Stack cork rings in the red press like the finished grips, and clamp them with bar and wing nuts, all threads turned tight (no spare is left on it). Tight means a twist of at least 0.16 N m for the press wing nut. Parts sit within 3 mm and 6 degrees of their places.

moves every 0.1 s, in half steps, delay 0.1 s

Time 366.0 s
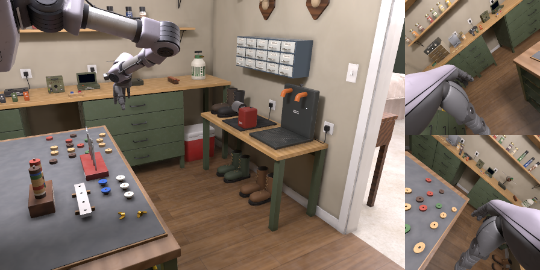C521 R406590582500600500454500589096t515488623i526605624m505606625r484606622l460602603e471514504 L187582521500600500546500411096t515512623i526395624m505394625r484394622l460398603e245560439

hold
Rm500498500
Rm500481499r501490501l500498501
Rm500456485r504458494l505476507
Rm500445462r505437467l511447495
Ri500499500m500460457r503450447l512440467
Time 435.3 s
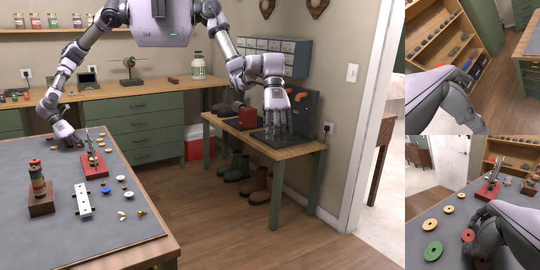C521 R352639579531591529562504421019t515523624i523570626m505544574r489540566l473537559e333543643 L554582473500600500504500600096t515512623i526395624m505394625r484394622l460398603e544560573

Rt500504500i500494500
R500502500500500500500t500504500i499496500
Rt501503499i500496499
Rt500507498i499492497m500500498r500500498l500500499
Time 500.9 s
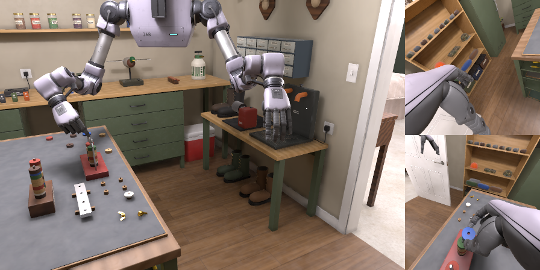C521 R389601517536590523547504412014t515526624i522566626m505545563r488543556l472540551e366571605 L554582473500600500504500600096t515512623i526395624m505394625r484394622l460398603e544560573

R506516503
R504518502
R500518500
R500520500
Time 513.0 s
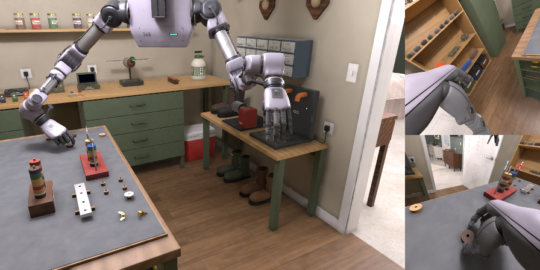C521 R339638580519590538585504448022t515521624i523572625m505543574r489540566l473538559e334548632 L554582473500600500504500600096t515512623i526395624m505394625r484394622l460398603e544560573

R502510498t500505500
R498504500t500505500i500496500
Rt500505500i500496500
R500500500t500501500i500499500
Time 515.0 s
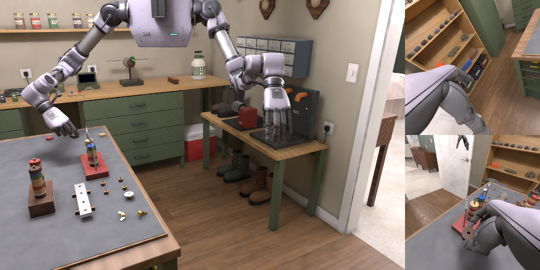C521 R365612543529591531566504425014t515527625i522567626m505544567r488542559l473539554e338554624 L554582473500600500504500600096t515512623i526395624m505394625r484394622l460398603e544560573

R554464422500520500500
R554464422500518500500
R554466424500518500500
R554466424498518500500
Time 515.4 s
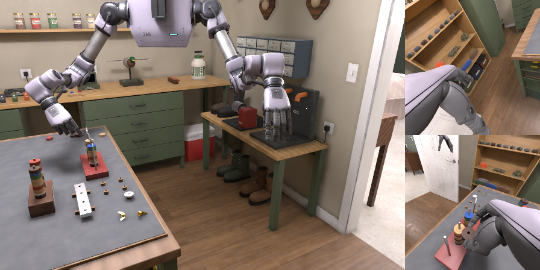C521 R377604525533590527555505417014t515527625i522567626m505544567r488542559l473539554e352564612 L554582473500600500504500600096t515512623i526395624m505394625r484394622l460398603e544560573

R546468437498514500500
R533472452500510500500
R519486472500506500500
R507500491
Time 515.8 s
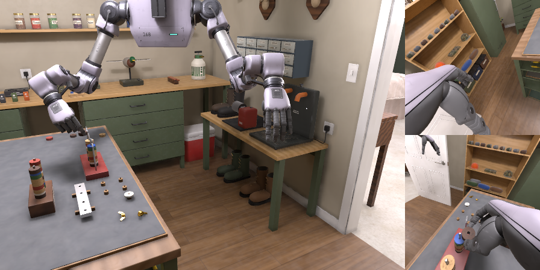C521 R385598514536590524548504412014t515527625i522567626m505544567r488542559l473539554e362569602 L554582473500600500504500600096t515512623i526395624m505394625r484394622l460398603e544560573

hold
hold
hold
R513502507
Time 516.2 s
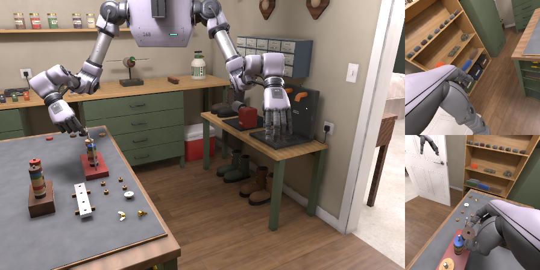C521 R385599514536590524548504412014t515527625i522567626m505544567r488542559l473539554e363569603 L554582473500600500504500600096t515512623i526395624m505394625r484394622l460398603e544560573

R524504516
R524510516
R515512510
R509514505
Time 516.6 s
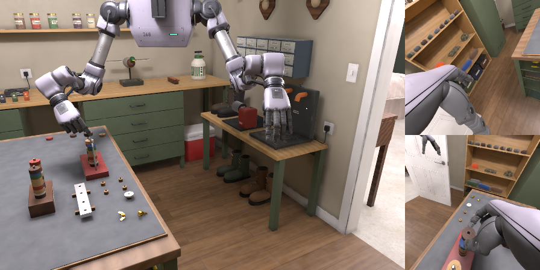C521 R389600517535591524548504412014t515527625i522567626m505544567r488542559l473539554e366571605 L554582473500600500504500600096t515512623i526395624m505394625r484394622l460398603e544560573

R504516502
R500518500
R498520500
R498530500
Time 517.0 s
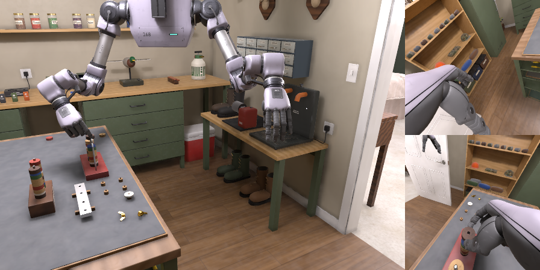C521 R390604517536590524548504412014t515527625i522567626m505544567r488542559l473539554e368572606 L554582473500600500504500600096t515512623i526395624m505394625r484394622l460398603e544560573

R500538500t501504499i500496499
R500528500t500501500i500499500
R500512500t500499500i500501500
hold
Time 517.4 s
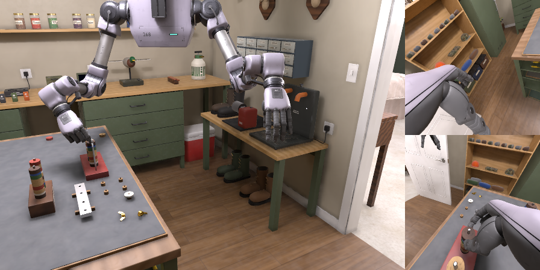C521 R390610517536590524548504412015t515526625i522568626m505544567r488542559l473539554e370572606 L554582473500600500504500600096t515512623i526395624m505394625r484394622l460398603e544560573

R500502500t500499500i500501500
Rt500499500i500501500
Rt500497500i500503500
Rt500495500i500504500m500500502r500499502l500499502
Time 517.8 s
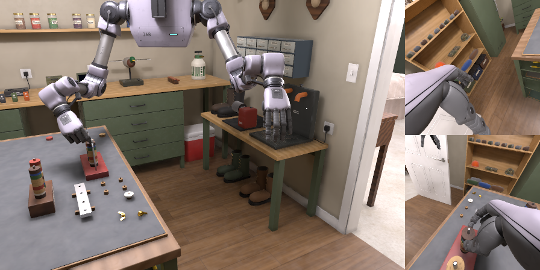C521 R390610517535590524548504412018t515524625i523570626m505544567r488542559l473539554e370573606 L554582473500600500504500600096t515512623i526395624m505394625r484394622l460398603e544560573

Ri500502500m500499505r500499504l500499503
Rt500498500m500499505r500499505l500499504
R496496498m500500504
R481482490500492500500m500500503r500500502l500500502
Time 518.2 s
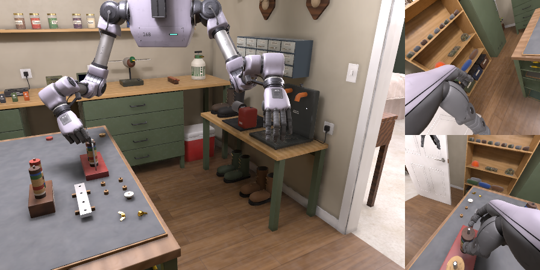C521 R389610517536590524548504412022t515521625i523572626m505543572r489540564l473538558e369572606 L554582473500600500504500600096t515512623i526395624m505394625r484394622l460398603e544560573

R460468484500482500500r500500501
R438470498500474500500r500500501l500500501
R426484526500468500500
R423504554500466500500
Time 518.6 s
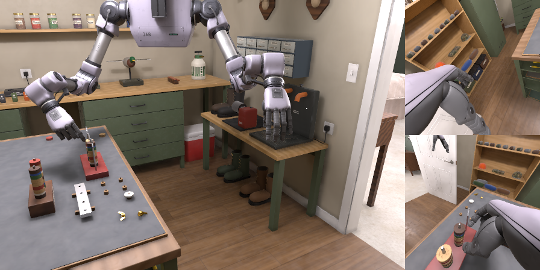C521 R377605518530591530563504423022t515521625i523572626m505543574r489540566l473538559e357566601 L554582473500600500504500600096t515512623i526395624m505394625r484394622l460398603e544560573

R429518570500468500500
R434526577500468500500
R432528579500468500500
R432526577502468500500
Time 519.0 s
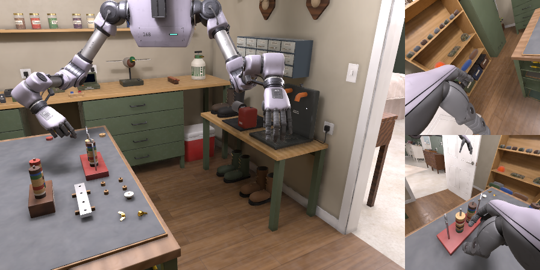C521 R362609534522591535580504440022t515521625i523572626m505543574r489540566l473538559e344559608 L554582473500600500504500600096t515512623i526395624m505394625r484394622l460398603e544560573

R432526579502466500500
R433526575500468500500
R432528579500468500500
R432526579500468500500
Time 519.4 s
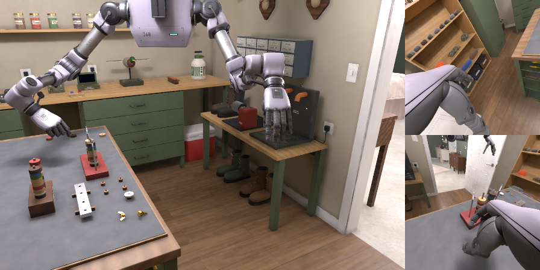C521 R346615552513591540592504462022t515521625i523572626m505543574r489540566l473538559e337553614 L554582473500600500504500600096t515512623i526395624m505394625r484394622l460398603e544560573

R432526577500468502500
R434524577502468502500
R434526579502466500500
R434526577500466500500
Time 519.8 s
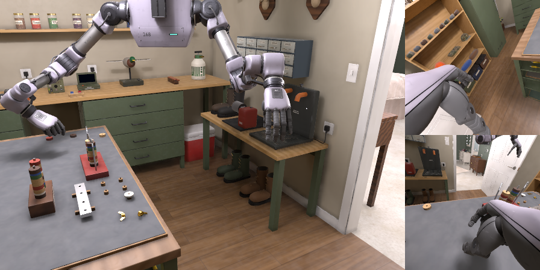C521 R331621569503591542599504485022t515521625i523572626m505543574r489540566l473538559e334549618 L554582473500600500504500600096t515512623i526395624m505394625r484394622l460398603e544560573

R432526579500468502500
R432526579500468502500
R432526579500466500500
R434526577500468500500
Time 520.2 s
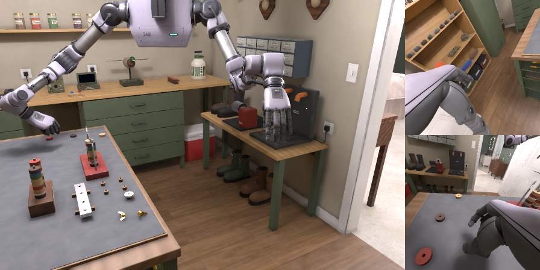C521 R315627587493591541599504510022t515521625i523572626m505543574r489540566l473538559e332547622 L554582473500600500504500600096t515512623i526395624m505394625r484394622l460398603e544560573

R436526577500468502500
R443520568500472502500
R457514551500478502500
R475508527500488502500
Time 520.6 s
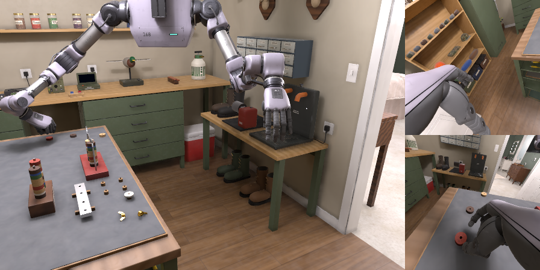C521 R303631601484591539596504529022t515521625i523572626m505543574r489540566l473538559e332547624 L554582473500600500504500600096t515512623i526395624m505394625r484394622l460398603e544560573

R493506509
R502504500500498500500
hold
R500500500
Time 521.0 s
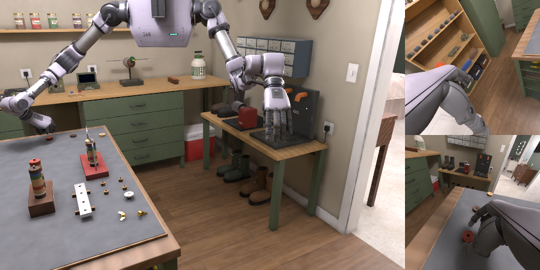C521 R302632602483591538595504532022t515521625i523572626m505543574r489540566l473538559e333548624 L554582473500600500504500600096t515512623i526395624m505394625r484394622l460398603e544560573

hold
R502502500
R508514501
R514526503
R512530501
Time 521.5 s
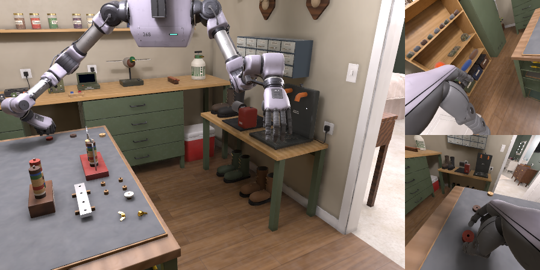C521 R303635602483591539595504532022t515521625i523572626m505543574r489540566l473538559e334550623 L554582473500600500504500600096t515512623i526395624m505394625r484394622l460398603e544560573

R506528501t501503500i500497500
R500520500t500506500i499494500
R500512500t500506500i499494500
Rt500506500i499494500
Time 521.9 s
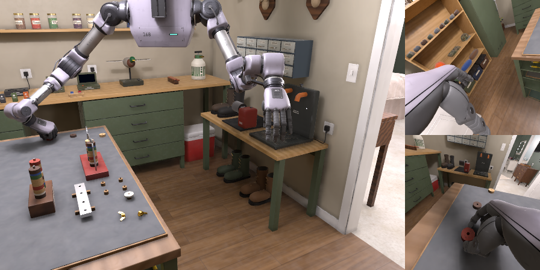C521 R304639602483591539595504531016t515525625i522568626m505543574r489540566l473538559e337553620 L554582473500600500504500600096t515512623i526395624m505394625r484394622l460398603e544560573

Rt501502499i500497499
Rt501507498i500493498m500500499r500500499l500500499
Rt501511497i499489496m500500497r500500497l500500497
R500498500t500509498i499492498
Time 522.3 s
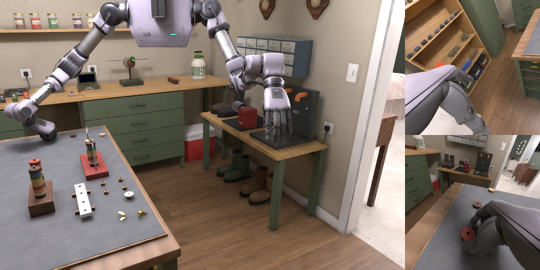C521 R304639602483591538595504532014t515526624i522566626m505543573r489540564l473538558e337553620 L554582473500600500504500600096t515512623i526395624m505394625r484394622l460398603e544560573

R500492500t501505499i500495499m500500497r500500497l500500497
R498482500502502500500m500500497r500500497l500500498
R498464500502510500500m500500497l500501498
R503448492500520500500m500500497r500501498
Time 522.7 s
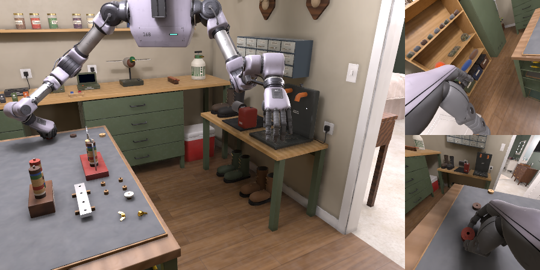C521 R304635602484590540596504529014t515526624i522566626m505543569r489540561l473538555e335550623 L554582473500600500504500600096t515512623i526395624m505394625r484394622l460398603e544560573

R523446473500528500500t501506499l500501499
R547452449500534500500t501507499i500493498m500501498r500501499l500501499
R564464435500536498500t501508498i499492498m500501498r500501498l500501498
R569468428500538498500t501509498i499491497m500501498
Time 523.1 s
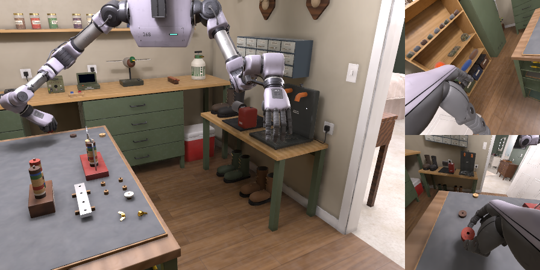C521 R313625593493590542600505506014t515526624i522566626m505544566r488542559l472539553e328541627 L554582473500600500504500600096t515512623i526395624m505394625r484394622l460398603e544560573

R569470426500538498500t501511497i499490497m500500497r500501498l500501498
R571470426500538498500t501511497i499489497m500500498r500501498
R571472426498538498500
R569472426498536500500t502511498m500501499l500500499
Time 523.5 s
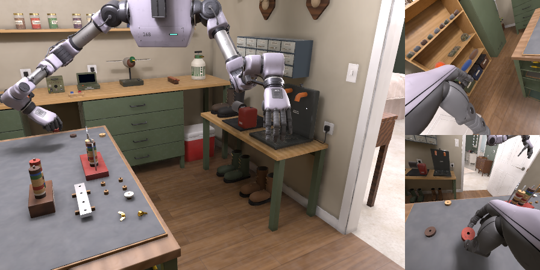C521 R329618577505590543598505478014t514526624i522566625m505545564r488543556l472540552e326539626 L554582473500600500504500600096t515512623i526395624m505394625r484394622l460398603e544560573

R569472426500536500500
R571470426500538498500
R571470426498538498500
R569472428498536498500
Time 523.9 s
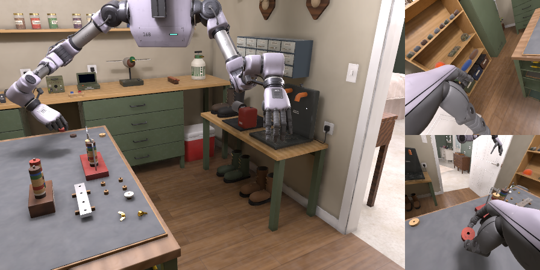C521 R344612562516590540588505453014t514526624i522566625m505545563r488543556l472540551e327540625 L554582473500600500504500600096t515512623i526395624m505394625r484394622l460398603e544560573

R571472426500538498500
R569472428500538500500
R569472430498536500500
R571472428498536500500
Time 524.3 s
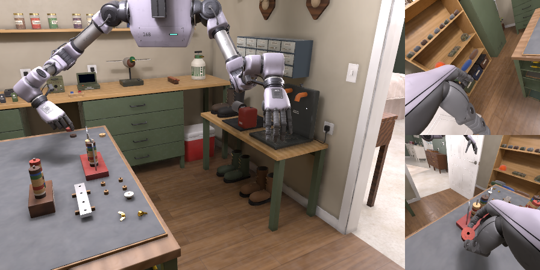C521 R360606546526590534572505431014t514526624i522566625m505545563r488543556l472540551e331546624 L554583473500600500504500600096t515512623i526395624m505394625r484394622l460398603e544560573

R569472428500536500500
R567472433500536498500t503510497i499490497
R558474444498530498500t503506498i500494498
R546478455498524500500t502508498i499492498
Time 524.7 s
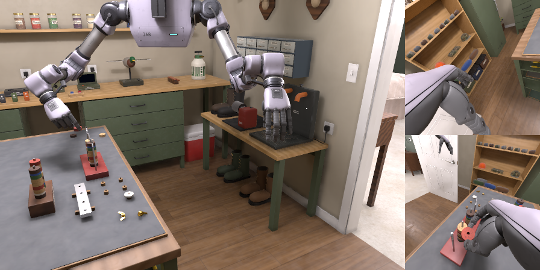C521 R375600531535590526552504415015t515526624i522566625m505545563r488543556l472540551e343558619 L554582473500600500504500600096t515512623i526395624m505394625r484394622l460398603e544560573

R524490475t501507499i499494499
R509500493500504500500t501505499i500495499m500499502r500499501l500499501
R500502500m500499503r500499502l500499502
hold
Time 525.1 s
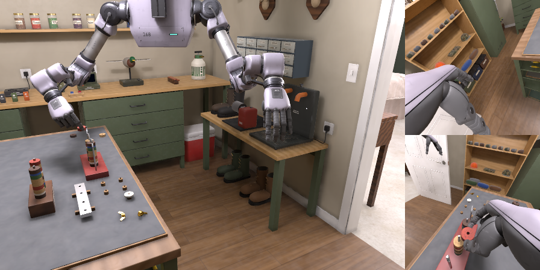C521 R378598528536590523547504412015t515525624i522566626m505545565r488542557l472539552e347561618 L554582473500600500504500600096t515512623i526395624m505394625r484394622l460398603e544560573

Rr500499502l500500502
hold
R502502502
R513502507
R524504514
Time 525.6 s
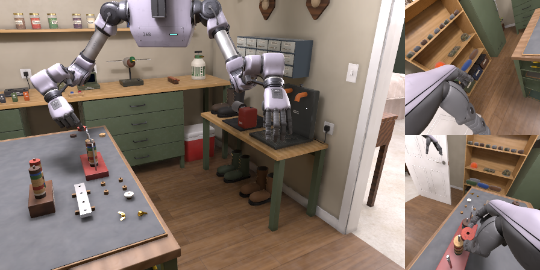C521 R379599528536590523547504412015t515525624i522566626m505544566r488541559l472539554e348562619 L554582473500600500504500600096t515512623i526395624m505394625r484394622l460398603e544560573

R524510514
R517514510
R508514503
R502514500
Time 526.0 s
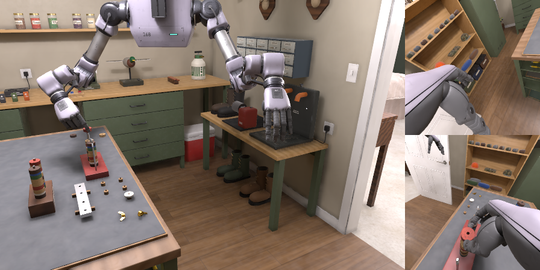C521 R383601530536590523547504412015t515525624i522566626m505544566r488541559l472539554e352565621 L554582473500600500504500600096t515512623i526395624m505394625r484394622l460398603e544560573

R498518500
R500522500
R500530500
R500536500t500504499i500496499m500500501
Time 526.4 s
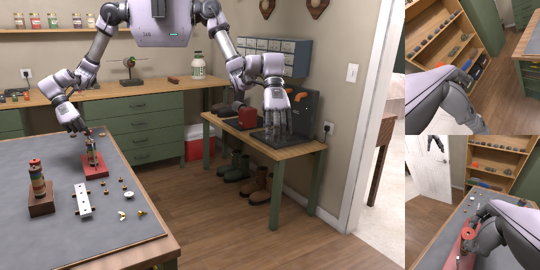C521 R383606530536590523547504412015t516526624i522566626m505544566r488541559l472539554e355566621 L554582473500600500504500600096t515512623i526395624m505394625r484394622l460398603e544560573

R500528500t500501500i500499500
R500512500t500499500i500501500m500500499
R498502500m500500499
Rt500499500i500501500
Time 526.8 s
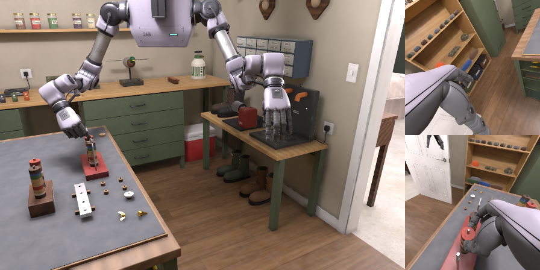C521 R383610530536590523547504412017t515524624i522568626m505544565r488541559l472539554e357567621 L554582473500600500504500600096t515512623i526395624m505394625r484394622l460398603e544560573

Rt500499500i500501500
Rt500497500i500503500
hold
Ri500503500m500499503r500499502l500499502
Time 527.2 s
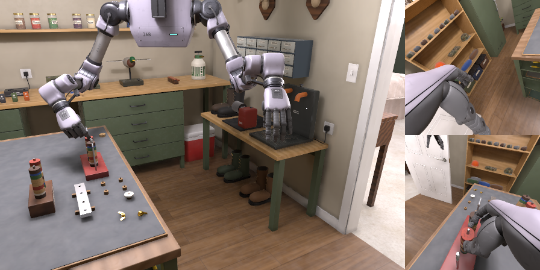C521 R383610530536590523547504412020t515522624i523570626m505544565r488541559l472539554e357567621 L554582473500600500504500600096t515512623i526395624m505394625r484394622l460398603e544560573

Rt500501500i500501500m500499505r500499504l500499504
R498496498500506502500t500497500i500503500m500500506r500499505l500499504
R491490493498516504500t500495500i501504500m500500505r500500504l500499503
R487486489496524504500r500500503l500499502
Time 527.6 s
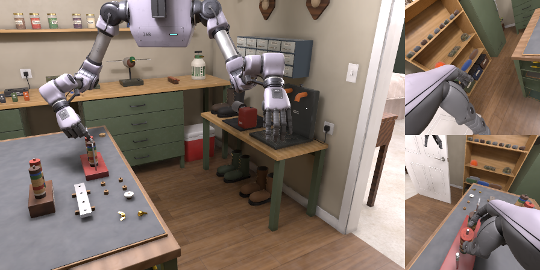C521 R382609529536591521542504409024t515520624i523573626m505544572r489540564l473538558e356567622 L554582473500600500504500600096t515512623i526395624m505394625r484394622l460398603e544560573

R485482488497530506500m500500502
R483480488497532506500
R483480488497532506500m500500501
R483480488499532508500
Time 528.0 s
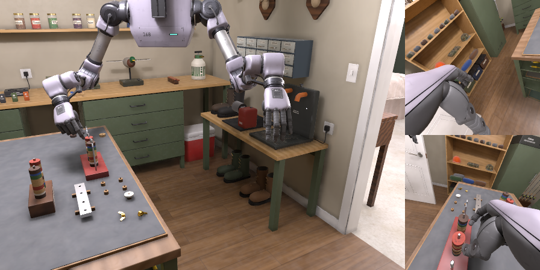C521 R378605526535593510519503402027t515517624i523575626m505544574r489540566l473537559e356567626 L554582473500600500504500600096t515512623i526395624m505394625r484394622l460398603e544560573

R485482488499532508500
R485482488499532508500
R485480488499532508500
R484480486499532508500
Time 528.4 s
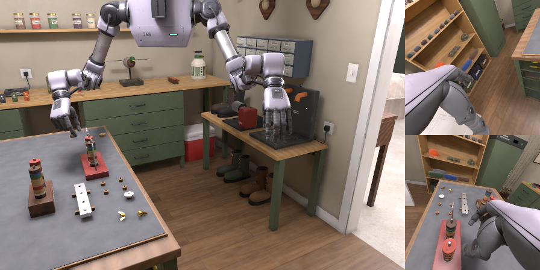C521 R374600523531595501494503400027t515517624i523575626m505543574r489540566l473537559e361569627 L554582473500600500504500600096t515512623i526395624m505394625r484394622l460398603e544560573

R486480485501532508500
R484480486501532508500
R484480486501532508500
R486482485503530508500
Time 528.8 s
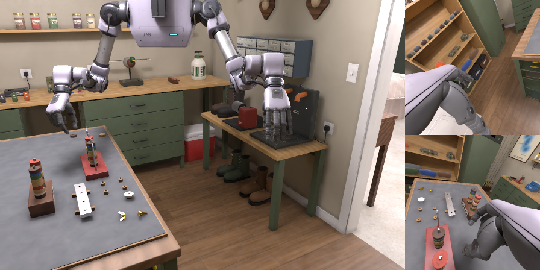C521 R371596520525597495471503404027t515517624i523575626m505543574r489540566l473537559e369573624 L554582473500600500504500600096t515512623i526395624m505394625r484394622l460398603e544560573

R489484487503526508500
R491488491501518506500
hold
hold
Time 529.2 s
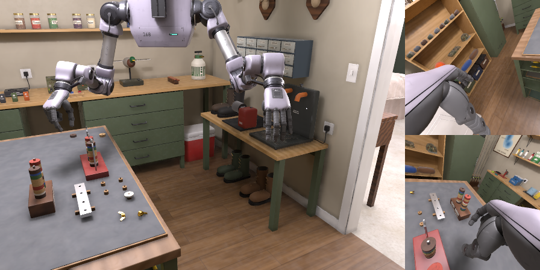C521 R369594518521598492457502410027t515517624i523575626m505543574r489540566l473537559e376575620 L554582473500600500504500600096t515512623i526395624m505394625r484394622l460398603e544560573

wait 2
Rt500496501i500505501m500500505
Rt500487502i501515502m500504523
Rt500478500i502524499m500526543
Rt500477498i502523497m500551543
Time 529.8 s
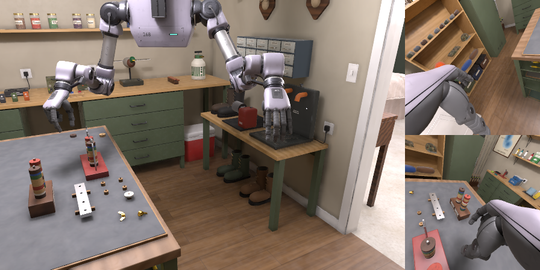C521 R369594518521598493458502409042t515508626i524586628m505544590r489540566l473537559e376575620 L554582473500600500504500600096t515512623i526395624m505394625r484394622l460398603e544560573

Rt500484497m500557525
Rm500531507
Rt500497499m500517499
Ri500501500
